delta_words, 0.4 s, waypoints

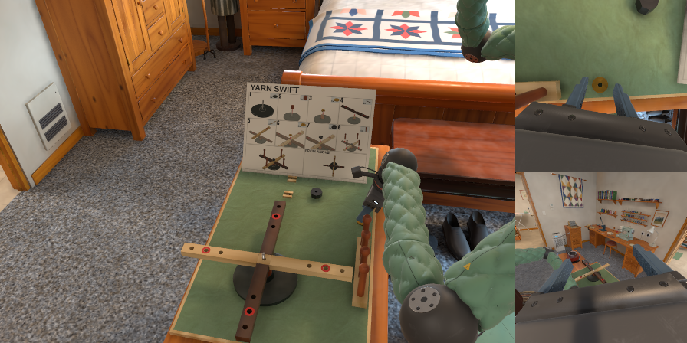R 393 297 1142, -78 7 -62, -61 -28 74, 110. L 255 910 928, -32 93 16, 46 0 89, 46. Camera 964, -4 62 78, 100 6 0

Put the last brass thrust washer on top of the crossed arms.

R right 0 tipaway 0 L left 3 down 29 away 1 tipaway 0
